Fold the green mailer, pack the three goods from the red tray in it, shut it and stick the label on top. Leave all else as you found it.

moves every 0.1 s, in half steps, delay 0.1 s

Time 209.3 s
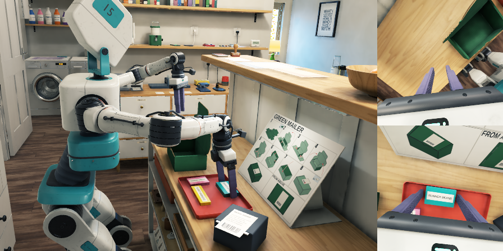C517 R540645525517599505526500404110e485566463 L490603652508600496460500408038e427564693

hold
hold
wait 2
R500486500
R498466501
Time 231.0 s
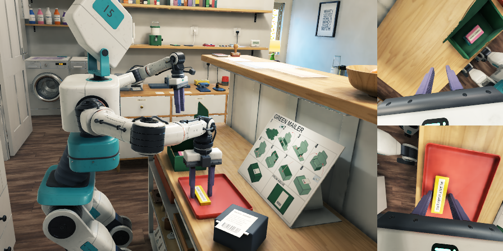C517 R514645513500600500596500526054e474567450 L490603652508600496460500408038e428565693

R500500500
hold
hold
hold
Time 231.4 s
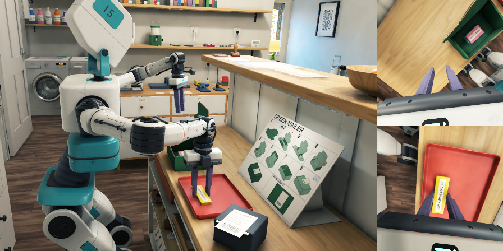C517 R514645513500600500596500526038e474567450 L490603652508600496460500408038e428565693

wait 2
R500486500
R500466500
R499426506
R496396517
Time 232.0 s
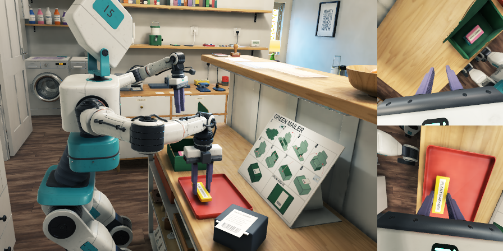C517 R514640513500600500597500526038e474567450 L490603652508600496460500408038e428565693

R487402551499502503500e525456532
R479430587
R474464612500502500500
R472488623
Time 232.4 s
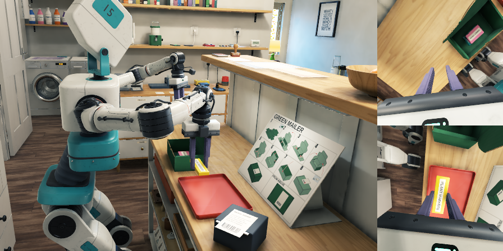C517 R511621527500600500597500525038e479558456 L490603652508600497460500408038e428565693

R471496625500502500500e554476599
R471496625500504500500
R471496625
R471498625503502501500
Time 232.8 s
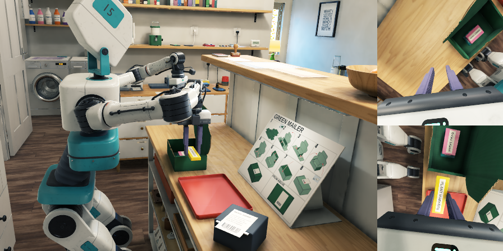C517 R504620554500600498597500523038e491553478 L490603652508600497460500408038e428564693

R471498625e518488614
R471498625504502500500e508486616
R471496625
R473496617502502499500
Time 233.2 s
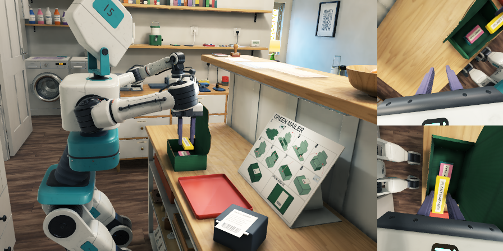C517 R498619582500600499598501521038e495551504 L490603652508600497460500408038e428565693

R484498572
R496500524
hold
hold
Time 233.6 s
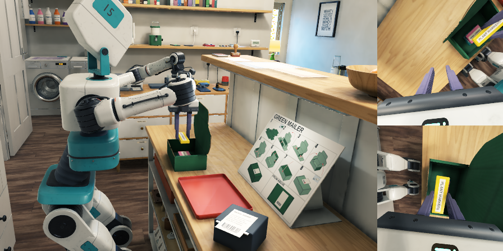C517 R495619595500600500598500521038e494551520 L490603652508600496460500408038e428564693

hold
hold
hold
hold
R500528500
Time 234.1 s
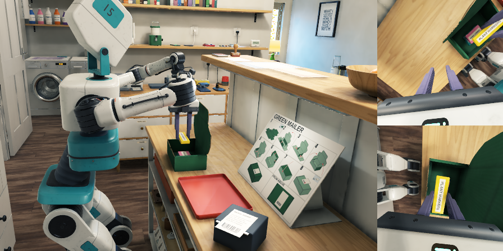C517 R495619595500600500598500521038e494551520 L490603652508600496460500408038e427565693

R499558498
R499570498e506528498
R500564500
R500548500
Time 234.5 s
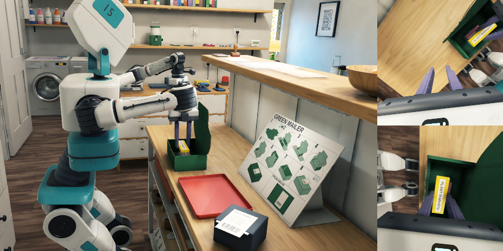C517 R495631595500600500598500521038e495556520 L490603652508600496460500408038e427565693

R499532498
R500518500
R500510500
R500504500
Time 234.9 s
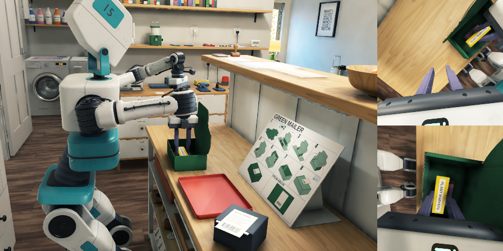C517 R495638595500600500598500521038e496560520 L490603652508600496460500408038e427565693

hold
hold
R500500500500500500510
R500500500500500500507
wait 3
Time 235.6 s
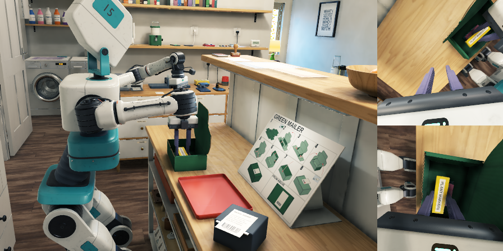C517 R495638595500600500598500521044e496560520 L490603652508600496460500408038e428565693

hold
R500492500 L502498499500494500500
R500450500 L505490492501466502500e508484495
R500404500 L507480486499434503500e514466489
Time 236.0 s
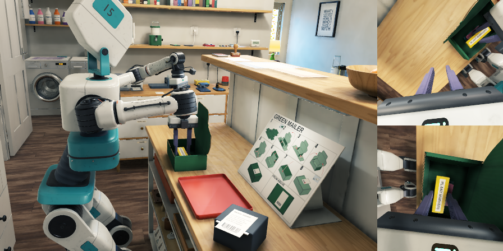C517 R495636594500600500598500521045e496560520 L491603651508600497465500406038e428564693

R502386496 L511476481499420503500e515454486
R506388487 L514478481499418503500e517452482
R517400463501500497500 L517480482499418503500e518452479
R528416437502500492500 L517484482499418503500e521462477
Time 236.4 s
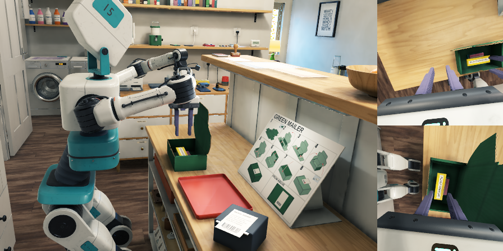C517 R496612592501600500598499521045e494549518 L493598647506600501524500403038e431555690

R537436417502500489500 L520486480497420499500e522476479
R545450407501500490500 L522490479496420498500e520486483
R560460412501500490500 L523494480494418494500e516488485
R576470425500500493500 L528498480493418493500e515490486
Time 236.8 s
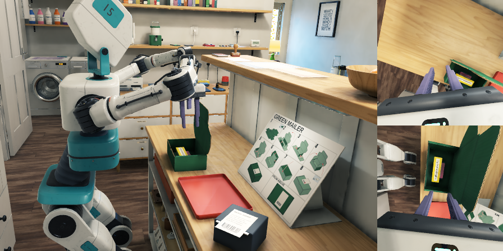C517 R505598574509600502597491521045e492542501 L498595643505600502576498435038e436549685

R593484452500500496500 L535500477493418493500e519488481
R601496476 L539502472493420493500
R566502491 L543502470493420493500
R522502498 L540500474493424493500
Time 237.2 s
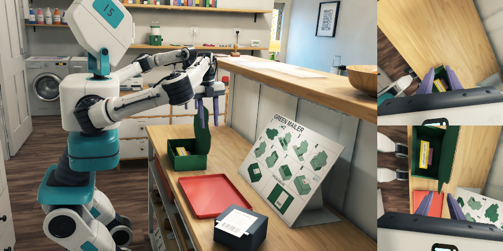C517 R524595564511599503597489521045e492543493 L506595637509600502599491492038e440547681

L523498483497454495500
L507500496499484498500
hold
hold
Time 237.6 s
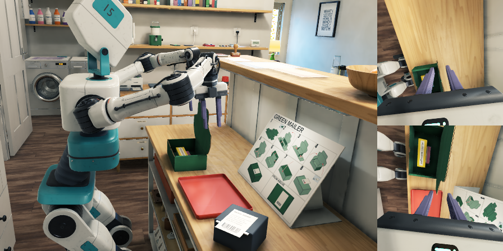C517 R525595564511599502597488521045e492544494 L510595635511599503597489522038e444545677

hold
hold
R491526515500502507500 L500526488499498506500
R482552528497506514500 L498554478497498514500
R489568524496504517500e512526530 L500568481496498517500
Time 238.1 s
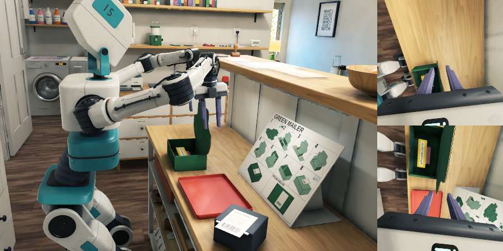C517 R524597566510600502597490520045e493545495 L510597634509600502597490522038e445546676

R496564512498502515500 L502562489497500514500
R498540504498500508500 L501538494498500508500
hold
R498500501500500500500 L498500501
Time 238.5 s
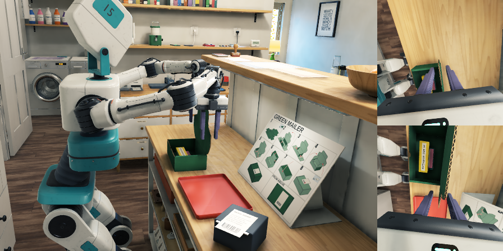C517 R523610569499600500598501518045e495550500 L510610631499600500597501523038e450552674

hold
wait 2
R500498500500500500460 L500500500500500500462
R500500500500500500460
R500500500500500500460
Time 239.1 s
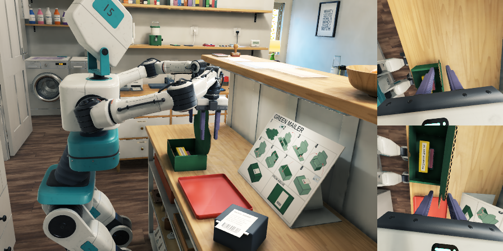C517 R523610569499600499598501518045e495550500 L510610631499600500597501523038e450552674

hold
R500500500500500500460
R500500500500500500480
hold
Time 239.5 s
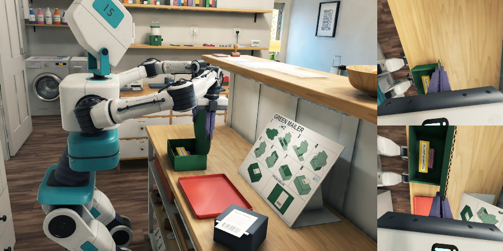C517 R522610569499600499598501518003e495550500 L510610631499600500597501523002e450552674

hold
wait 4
R500500500502506499500 L498500501500494500500
R497500499500518500500 L497500499500484500500
R494500499500532500500 L493500497500470500500
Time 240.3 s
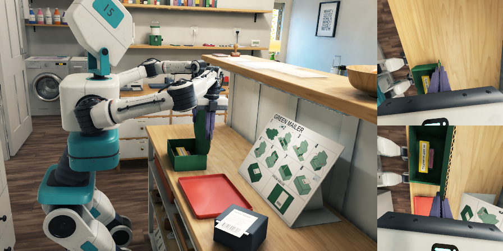C517 R522610569499600499599501516002e495550500 L510610631499600500597501524002e450552674

R490500499500544500500 L491500496500456500500
R487500501500554500500 L490500495500446500500
R485500502500560500500e495484496 L488500493500440500500
R486500504500564500500 L489500490500436500500
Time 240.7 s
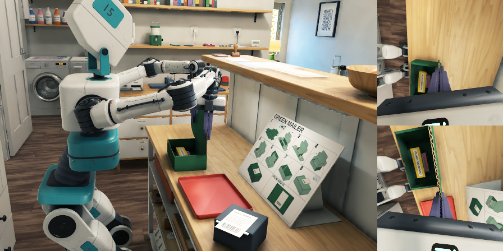C517 R520610569499600499599501485002e495550499 L508610630499600500585501553002e449551675

R487500506500564500500 L491500489500436500500e496484498
R488500508500564500500 L492500488500436500500
R488500510500564500500 L493500485500436500500
R489500512500564500500 L495500484500436500500
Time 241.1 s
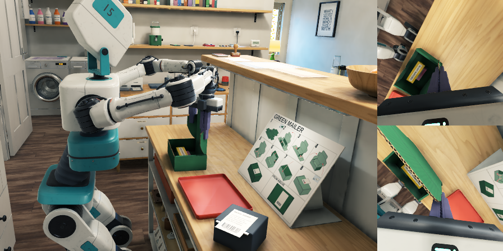C517 R517610570499600500580500441002e494547499 L506610628500600500551500586002e448548675

R490500511501564497500 L496500483501436497500
R492502510504562491500e493480497 L498502482499438491500
R495504508506558484500e491476489 L501504480499442484500
R499506506509548477500 L504506481499450477500
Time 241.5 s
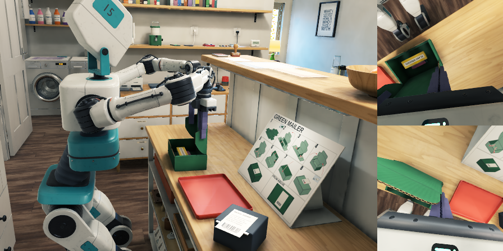C517 R515610572502600500543499410002e493544500 L505610624503600501505499600002e447547674

R503510501512536471500 L505510482501462471500
R507514496512524464500 L506514484503478465500
R508518490512510459500 L507518486507490460500
R510520489511502457500 L509520487509498459500
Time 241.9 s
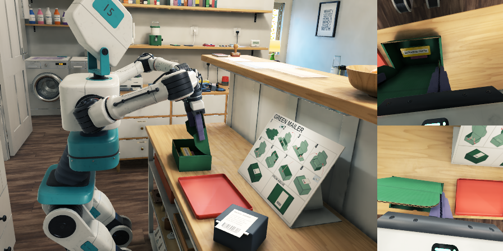C517 R516612572525597505516501401002e491540495 L506612620525597505476501597002e444545677

R511524488508500457500 L510522489509500459500
R514526489508500457500e498496497 L512524490509500459500
R516528488510500456500 L515526490509500459500
R515524490510500463500 L515524490508498464500e525516484
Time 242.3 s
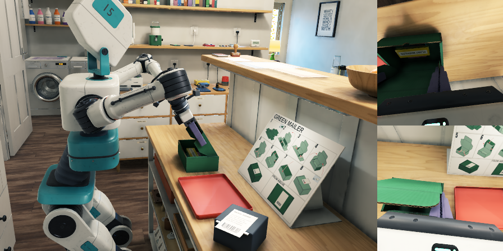C517 R518617570555583511516502401002e490539491 L508617618555583511476503597002e443546678

R511518495507502474500 L512518492504498473500e523512483
R506512498505500485500 L510510496502500485500
L503502498
hold
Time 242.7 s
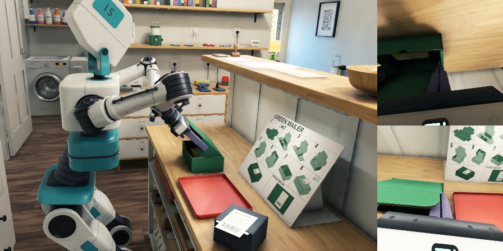C517 R520621568571569514516504401002e491542493 L510621616572568514476504597002e447549676

R501502502500500500500
hold
hold
L502500499500500500512
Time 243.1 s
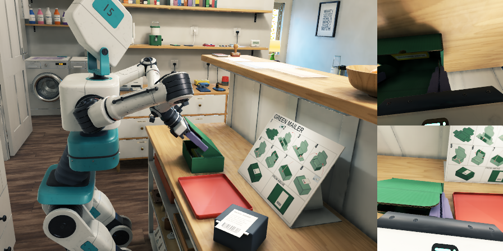C517 R520621568572568514516504401002e491542493 L510621616572568515476504597002e447550676

hold
hold
hold
hold
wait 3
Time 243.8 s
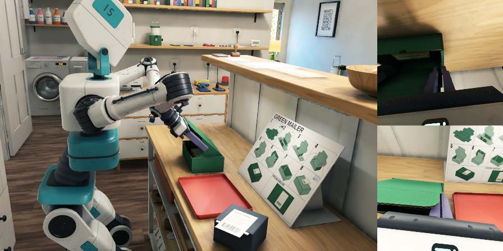C517 R520621568572568514516503401002e491542494 L510621616572568514477504597014e447550675

L493494500502502503500
L479484501506506506500
L464468499505506508500
L448454493501504513500
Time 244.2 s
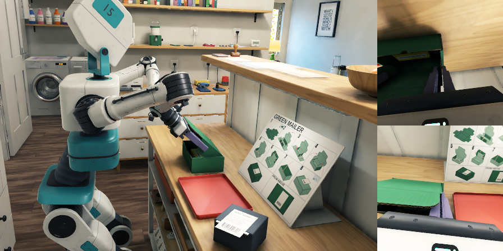C517 R520621568572568514516503401002e491542494 L508619616571569514479502598014e446548676

L453458509495504518500
L471476544486506523500
L500486552477512527500
L531478526469516529500
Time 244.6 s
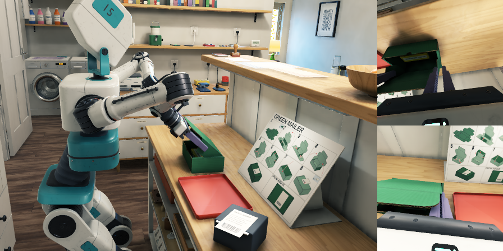C517 R520621568572568514516503401002e491542494 L499611620562578509482503598014e435544684

L549472495464516530500
L555476474463514531500e519506493
L553492457466512532500e550508475
L550510433470508531500e575510457
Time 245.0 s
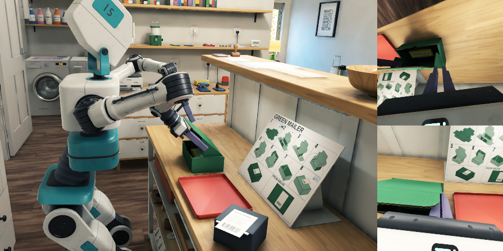C517 R520621568572568514516503401002e491542494 L508606621542589481490525596014e429548689

L545524422474504531500
L545526422477504531500
L547532425481502526500
L552538429486500519500
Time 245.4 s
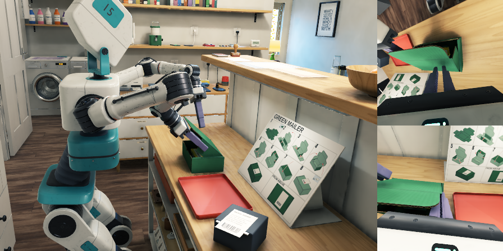C517 R520621568572568514516503401002e492542494 L518610605518590461486542590014e447552677

L543536449491500508500
L521528477497498502500
L506516498
hold
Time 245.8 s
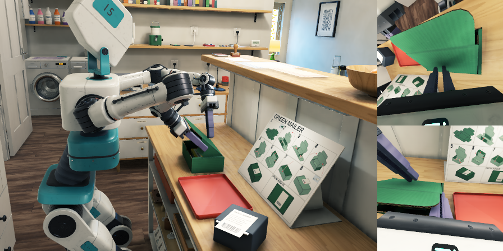C517 R520621568572568514516503401002e492542494 L527617593509588454482547587014e458558665

hold
L499504503500500500500
hold
hold
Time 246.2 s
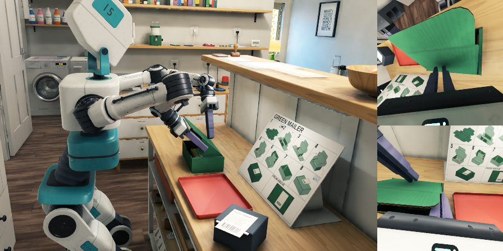C517 R520621568572568514516503401002e492542494 L527617593509588454482547586013e458558666

R502500499501500502512
hold
hold
hold
hold
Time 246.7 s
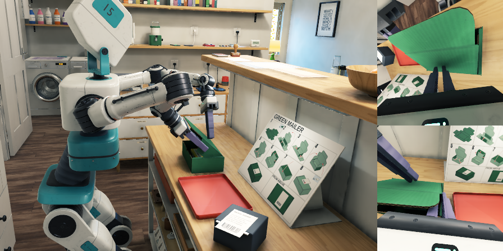C517 R520621568572568514516504401014e491542493 L527617593509588454482547586014e458558666

hold
R493494497497498499500
R481484493494494502500
R465468489492494505500
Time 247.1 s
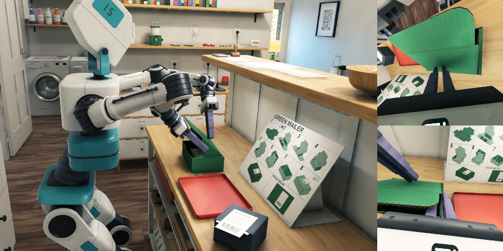C517 R520620568571568514517503401014e491542493 L527617593509588454482547586013e458558666

R449456487493496512500e476458482
R459458474499496520500
R493476448503492527500
R488486441505492530500 L496510500
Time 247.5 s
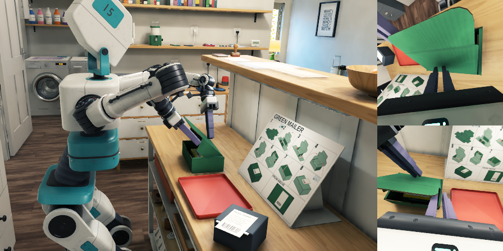C517 R511612564565575515521501402014e486535486 L527617594509588453482547586013e458559666

R441486464504494528500 L487522499
R421486491496482524500 L482532497
R442494509482458516500e489490490 L483538496
R462500519474442512500e502490511 L487540499
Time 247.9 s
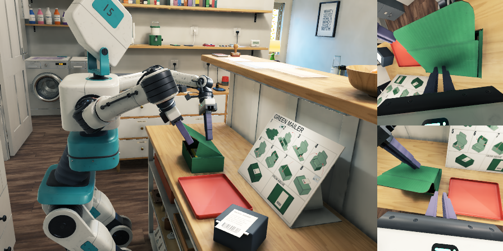C517 R501609556546586521529508405014e480537469 L525620593510588454482547586013e457560668

R467502530474436512500e513494527 L493540500
R469506537474436512500 L496532500
R472510542475436509500
R476518544474436507500
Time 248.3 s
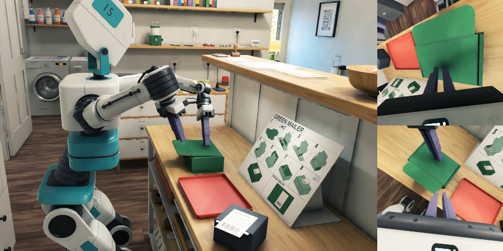C517 R493609562528593521569496428014e482536474 L523627593509588454482547586014e456562669

R481524545474436504500
R485532550477436501500e526506581
R486538559477434501500e523508595
R484542565476434499500
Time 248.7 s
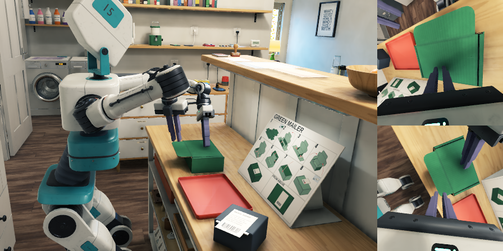C517 R489614572516598513595489470014e488537490 L523627593509588454482547586013e456562669

R487542565477436498500
R489532550483450499500
R495516522493476500500
hold
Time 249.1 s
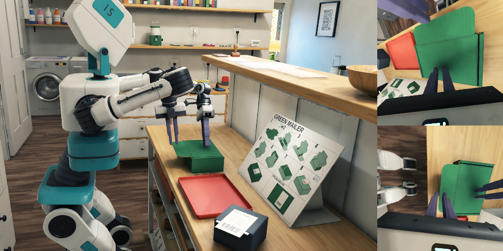C517 R485622586512599502598488518014e492541512 L523627593509588454482547586013e456562669

hold
hold
hold
R500514504
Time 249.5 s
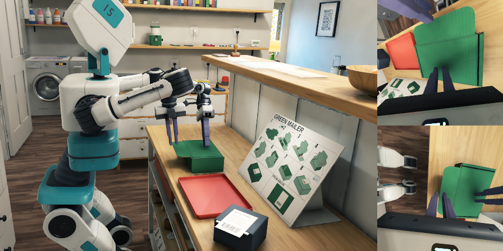C517 R485623586512599502597488520014e492541512 L523627593509588454482547586013e456562669

R500528507 L504504502
R499528506 L520488506
R501518502 L541474512
L555486515
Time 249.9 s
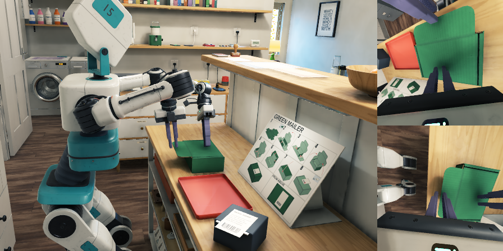C517 R485627587512599502597488520014e492544514 L524626593509588454482547586014e457562668

L557508516
R500502500 L537514510
hold
hold
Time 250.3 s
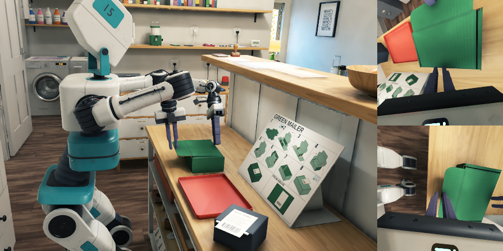C517 R485628587512599503597488520014e493544514 L535626596509588454482547586014e462564661

L501500502
hold
hold
L500506500
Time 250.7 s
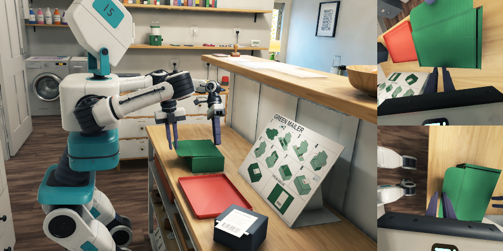C517 R485628587512599503597488520014e493544514 L535626596509588454482547586014e462564661

L503514501
L503518501
R500504500 L500516500
R502520499 L502518499
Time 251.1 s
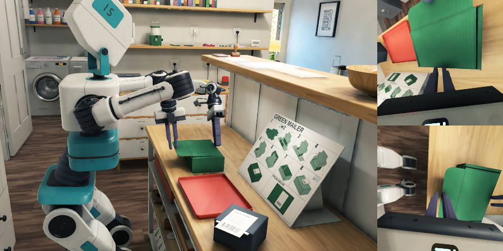C517 R485628587512599503597487520014e493544514 L535627596509588454482547586013e462565661

R502538499e503510505
R502546499
R499548498
R496552498
